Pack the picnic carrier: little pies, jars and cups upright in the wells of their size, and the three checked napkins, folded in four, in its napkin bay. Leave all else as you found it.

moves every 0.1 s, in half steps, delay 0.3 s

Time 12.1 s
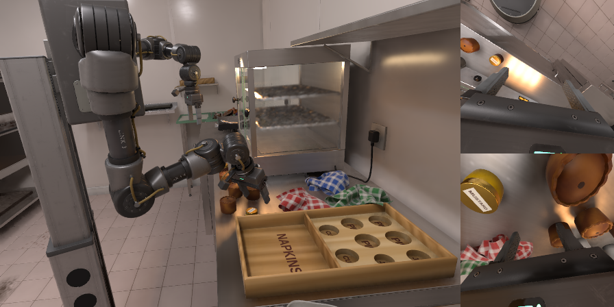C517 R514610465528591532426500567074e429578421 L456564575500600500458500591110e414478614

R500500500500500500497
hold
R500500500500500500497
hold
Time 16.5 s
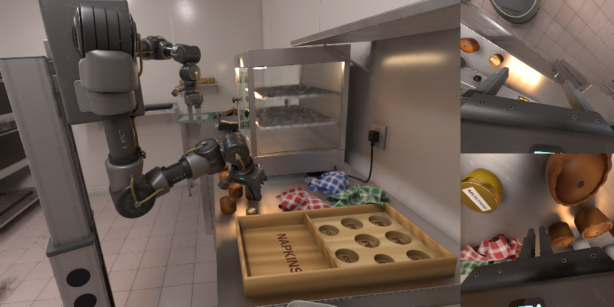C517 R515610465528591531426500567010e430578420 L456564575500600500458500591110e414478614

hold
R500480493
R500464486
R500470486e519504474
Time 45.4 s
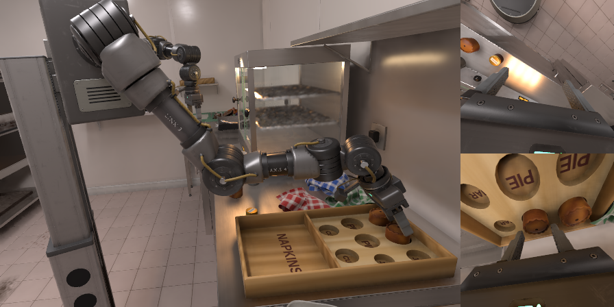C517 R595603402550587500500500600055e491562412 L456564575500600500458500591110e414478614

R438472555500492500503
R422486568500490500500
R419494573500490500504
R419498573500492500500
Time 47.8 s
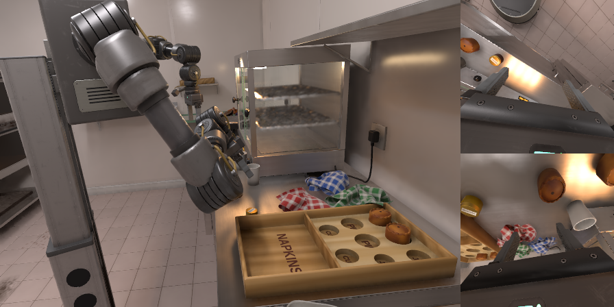C517 R508591478549586511476500597075e486566397 L456564575500600500458500591110e414478614

R491564506500498500497
R498556499
R500544500501500503496
R500532500
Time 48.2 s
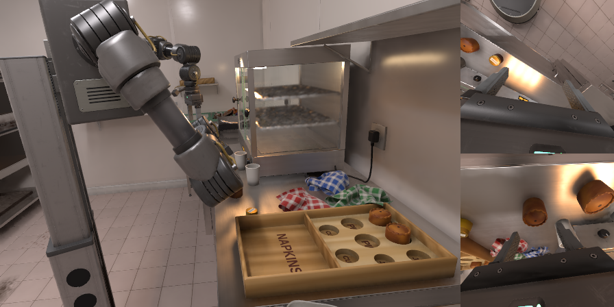C517 R498602487549586513474500597075e486566404 L456564575500600500458500591110e414478614

R499522502500500500497
R500510500
R501502498500500500497
hold
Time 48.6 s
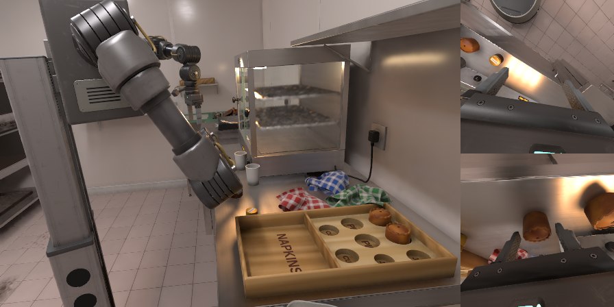C517 R498610487548587513475500597068e486566403 L456564575500600500458500591110e414478614

hold
R500500500
R500500500500500500497
hold
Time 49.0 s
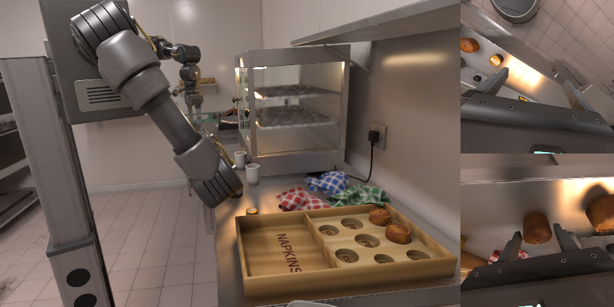C517 R498611487548587512474500597065e486566403 L456564575500600500458500591110e414478614

R500500500500500500497
hold
R500500500500500500497
hold
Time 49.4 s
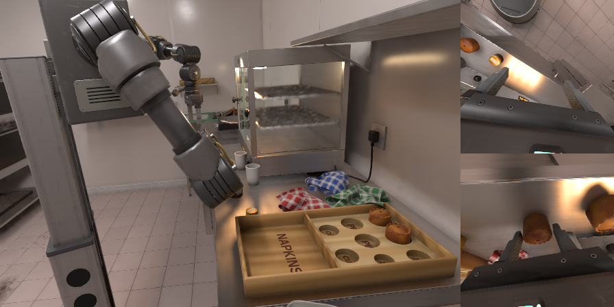C517 R498611487548587512474500597062e486566403 L456564575500600500458500591110e414478614

R500500500500500500497
hold
R500500500500500500497
hold
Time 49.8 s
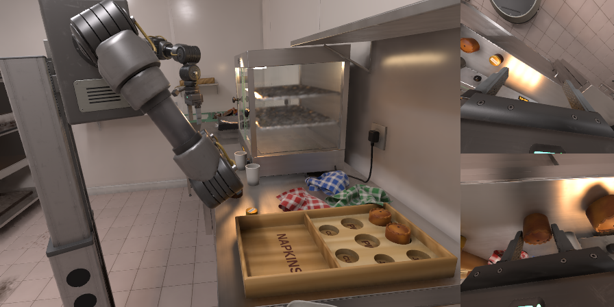C517 R498611487548587512474500597053e486566403 L456564575500600500458500591110e414478614

hold
hold
hold
R500498500500500500497
R500498500500500500496
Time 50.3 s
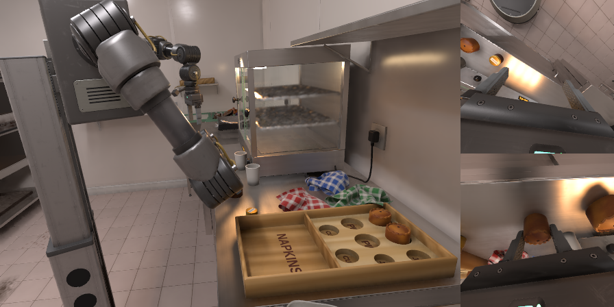C517 R498611487548587512474500597050e486566403 L456564575500600500458500591110e414478614

hold
hold
hold
hold
hold
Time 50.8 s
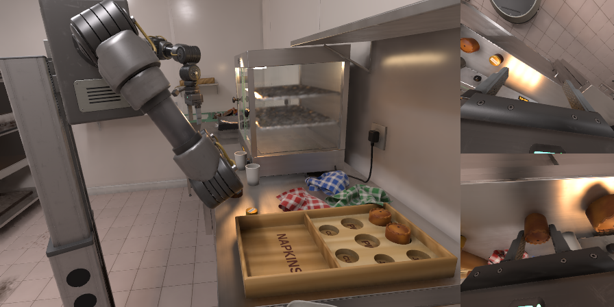C517 R498611487548587512474500597047e486566403 L456564575500600500458500591110e414478614

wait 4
R500486500
R500470500
R498450499
R498436499
R504428498
R513432492
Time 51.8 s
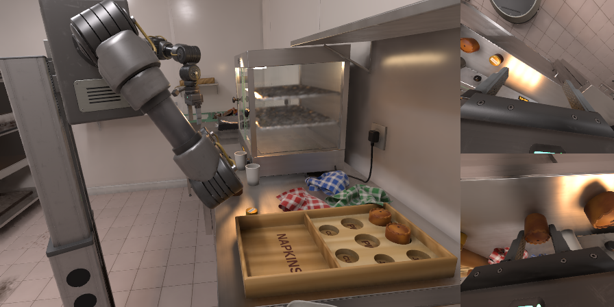C517 R498608487548587512474500597047e486566403 L456564575500600500458500591110e414478614

R534448470500510500500
R556464451500522500500
R571482439500528500500
R576494435501528498500
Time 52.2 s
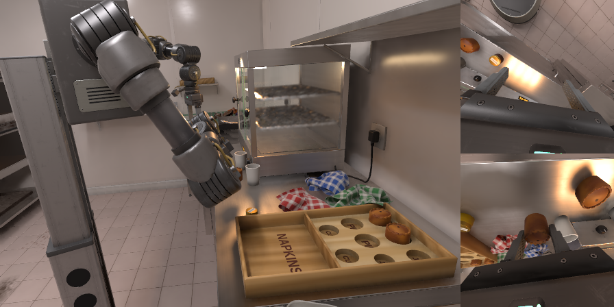C517 R499594486548587513474500597047e485567405 L456564575500600500458500591110e414478614

R577500433499528497500
R578500432498528499500
R577500433500528500500
R577500433500528500500
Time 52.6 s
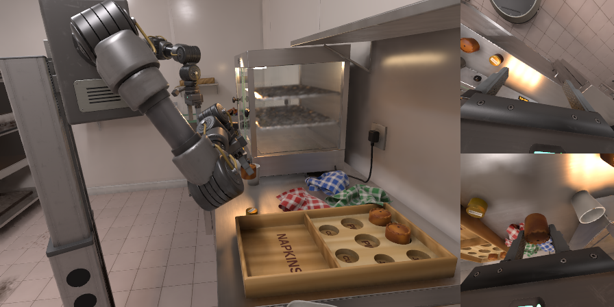C517 R512590475549587505491500600047e486565398 L456564575500600500458500591110e414478614

R578498432501528498500
R578498432498528499500
R574500434498526499500
R574500434500526500500
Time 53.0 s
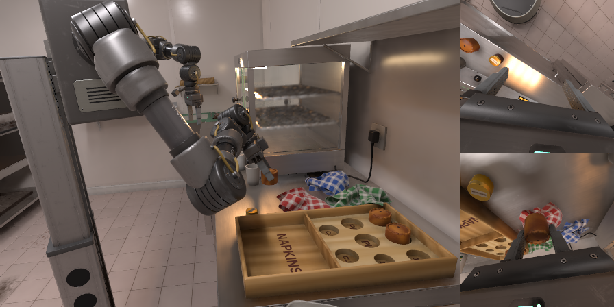C517 R528590461549587495511500599047e487564391 L456564575500600500458500591110e414478614

R574500434500528500500
R576498435498528499500
R577498433499528497500
R574500434501526498500
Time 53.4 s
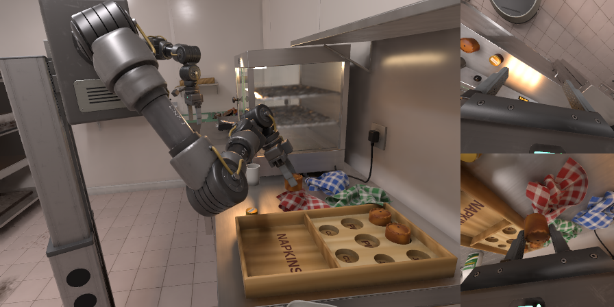C517 R544590446547587485530500595047e487563387 L456564575500600500458500591110e414478614

R574498434500526500500
R572500437498526499500
R564510446498524499500
R554522454501520498500
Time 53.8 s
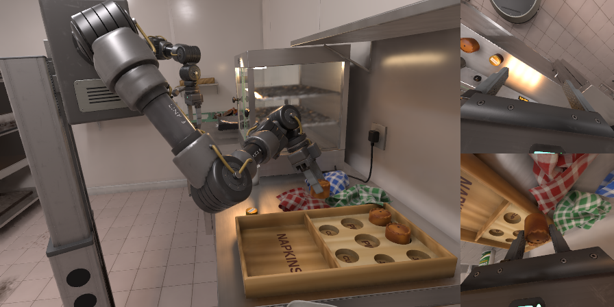C517 R558590434544587477546500589047e490561387 L456564575500600500458500591110e414478614

R532536473501512498500
R511544490
R500540500
R499530502
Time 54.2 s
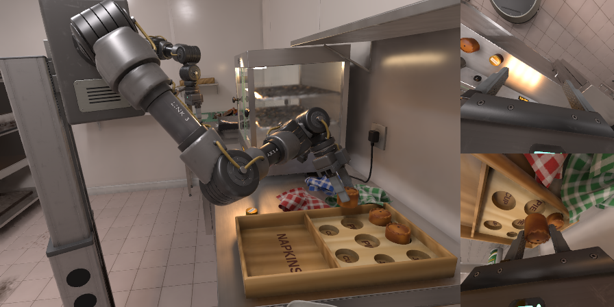C517 R572592421539587469562500579047e494559390 L456564575500600500458500591110e414478614

R499516502
hold
hold
hold
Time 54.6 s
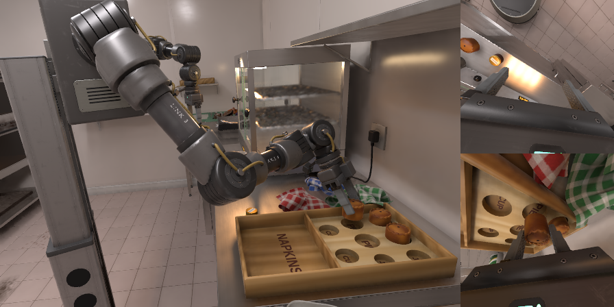C517 R575600419538587468564500576047e492561391 L456564575500600500458500591110e414478614

R500504500
R500508500
R500516500
R500522500
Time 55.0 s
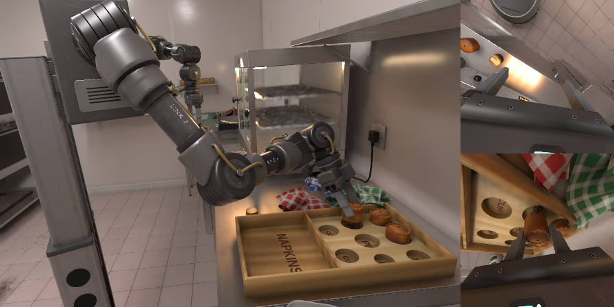C517 R575601419539587468564500577047e492561392 L456564575500600500458500591110e414478614

R499524502
R499524502
R499520502
R498514499
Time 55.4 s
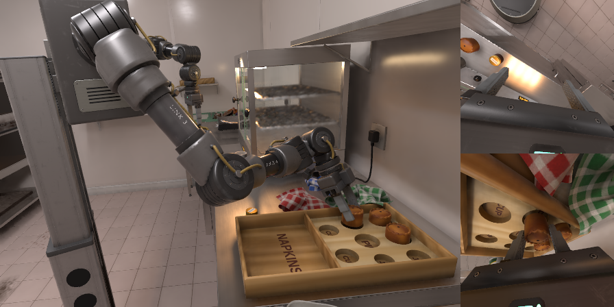C517 R575605419538587468564500577047e491562392 L456564575500600500458500591110e414478614

hold
hold
hold
R500500500500500500508
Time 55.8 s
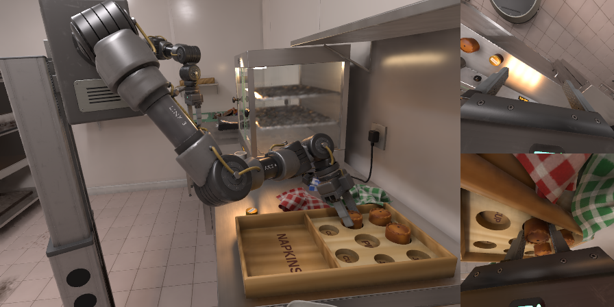C517 R575609419538587468564500577047e490562394 L456564575500600500458500591110e414478614

hold
hold
hold
hold
hold
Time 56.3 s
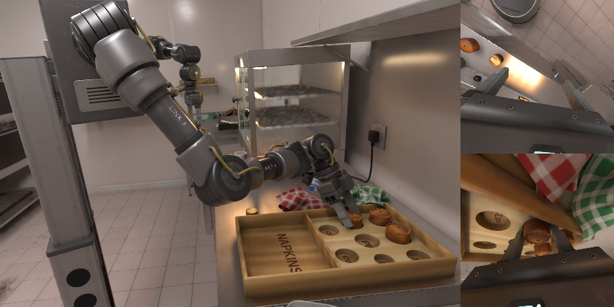C517 R575609419538587468564500577055e490563394 L456564575500600500458500591110e414478614

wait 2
R500486500
R500470500
R500452500
R500440500
R496434502
R489438510499498502503
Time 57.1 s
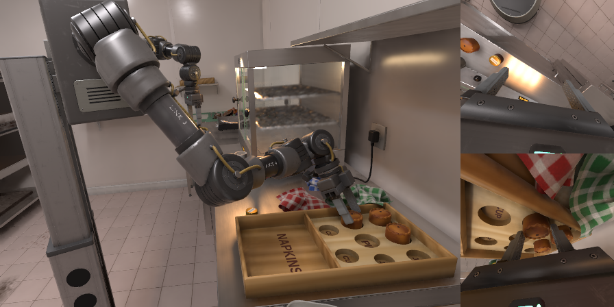C517 R575605419539587468564500577055e491562393 L456564575500600500458500591110e414478614

R468454531499486502500
R446470553500472500505
R431484569500466500500
R425492575500464500507
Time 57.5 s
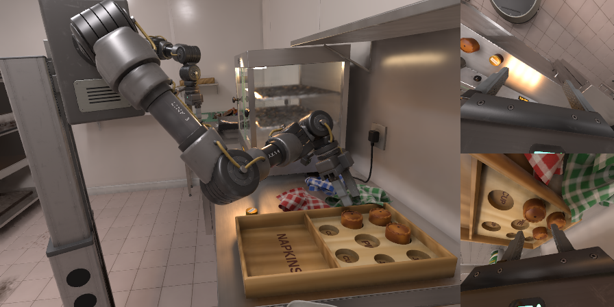C517 R574594420539587468564500577055e494559390 L456564575500600500458500591110e414478614

R424496577500464500500
R421498577500464500500
R423498578500464500500
R424498577501464503504
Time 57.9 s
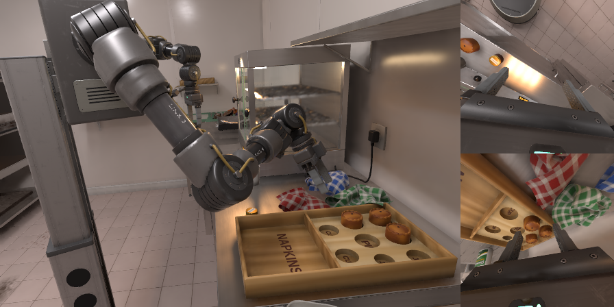C517 R561589433545586477546500589062e490561387 L456564575500600500458500591110e414478614

R421496577501462503500e488510514
R421496577500464500503e492508516
R423496578500464500500e493508522
R421498580502464501500
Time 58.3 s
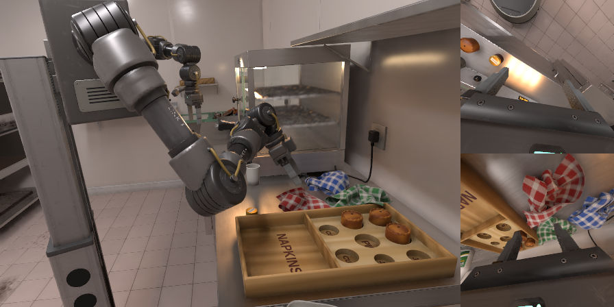C517 R545588449549587489521500598066e487564388 L456564575500600500458500591110e414478614

R424498580502464501500
R425502582500464500500
R430504586500468500500
R430506588502468501503
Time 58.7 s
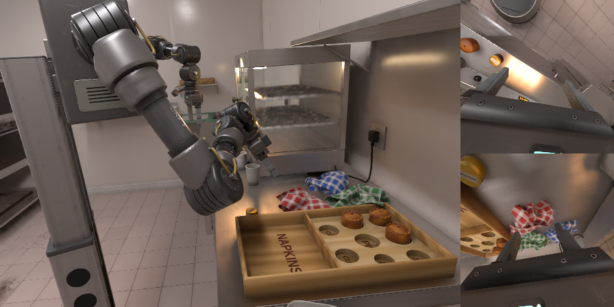C517 R529588465550586503495500600069e486565392 L456564575500600500458500591110e414478614

R434506591502468501500
R434508591500468500504
R436510587500470500500
R433510588499470502500
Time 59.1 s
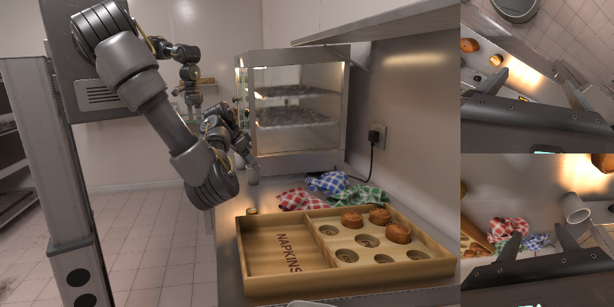C517 R512589485548586516468500595069e484567402 L456564575500600500458500591110e414478614

R435510589502470501500
R437514585502470501500
R448530569502476501500
R465548546500484500500
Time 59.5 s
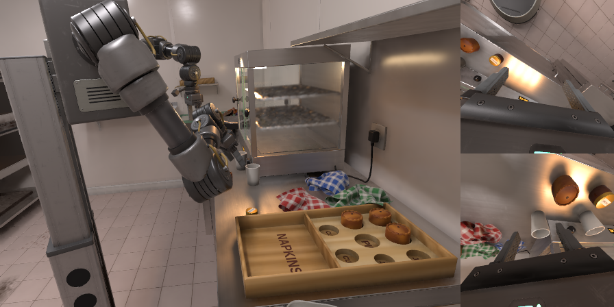C517 R499590504543587525448500586073e480569415 L456564575500600500458500591110e414478614

R484562521500492500500
R497566505502498501497
R499556497502500501496
R499544497
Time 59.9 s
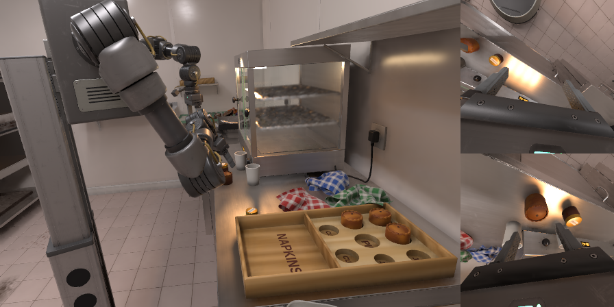C517 R490598517539587532436500577073e476569424 L456564575500600500458500591110e414478614

R500530500500500500497
R500522500
R500512500500500500497
hold
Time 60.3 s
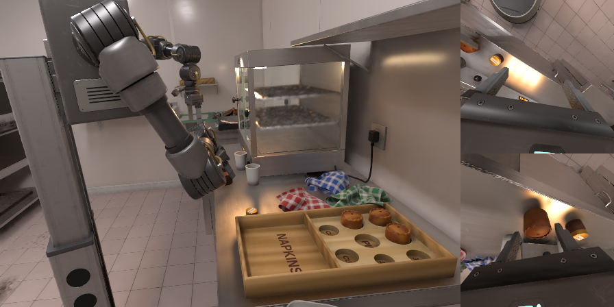C517 R490608517538587532436500577069e476570422 L456564575500600500458500591110e414478614

R501500498500500500497
hold
hold
R498498499500500500497
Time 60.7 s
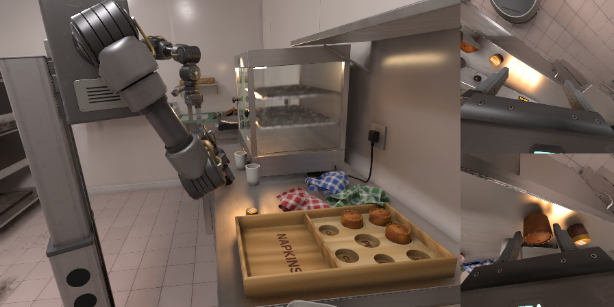C517 R490611517538587532436500577060e476570422 L456564575500600500458500591110e414478614

hold
R500500500500500500497
hold
R500500500500500500497
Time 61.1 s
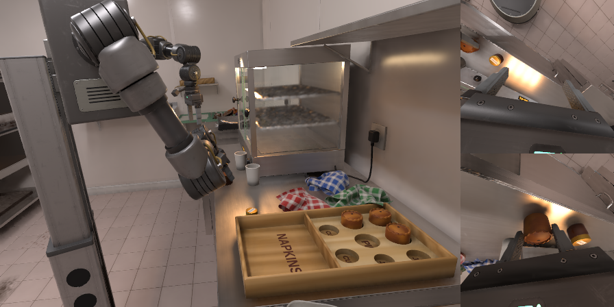C517 R490611517538587532436500577057e476570422 L456564575500600500458500591110e414478614

hold
hold
hold
hold
R500500500500500500497
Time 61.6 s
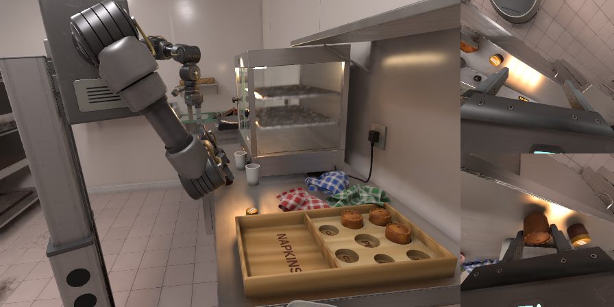C517 R490611517538587532436500577051e476570422 L456564575500600500458500591110e414478614

R500500500500500500496
hold
hold
hold
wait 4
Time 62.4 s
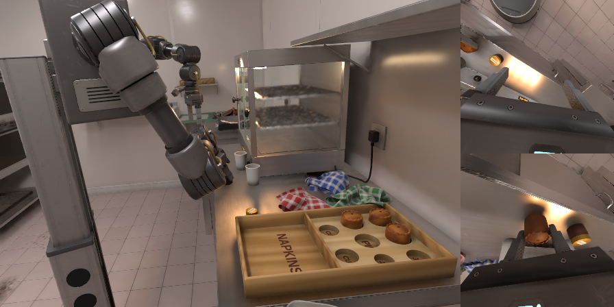C517 R490611517538587532436500577048e476570422 L456564575500600500458500591110e414478614

R500486500
R500468500
R500448500
R500436500
R501430496
R507434486500502500500
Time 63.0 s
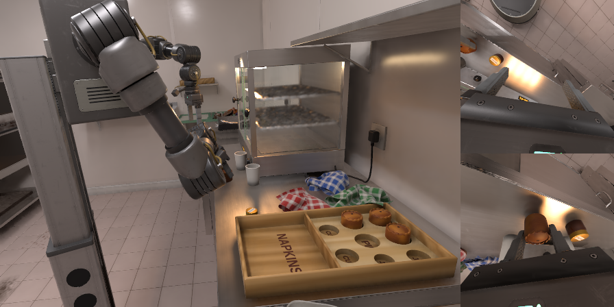C517 R490607517538587532436500577048e476570422 L456564575500600500458500591110e414478614

R521446461500512500500
R534460434500522500500
R545478412500530500500
R550490406500532500500
